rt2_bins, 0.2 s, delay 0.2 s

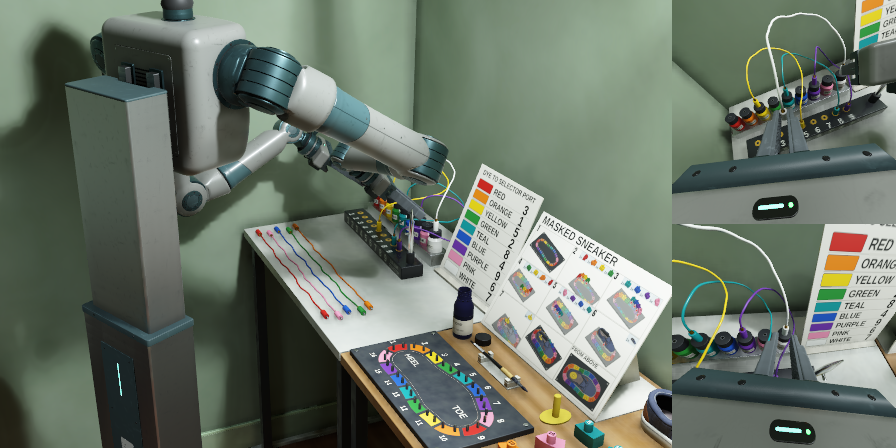R 677 -176 966, 56 -50 -66, -67 -75 0, 21. L 701 43 1002, 62 -50 -60, -67 -74 -7, 12. Base. Camera -1036 -1377 1813, 69 61 -39, 66 -75 -1

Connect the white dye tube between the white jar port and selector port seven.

0 112 141 145 128 129 166 212 121 112 126 122 118 134 255 128 128 128
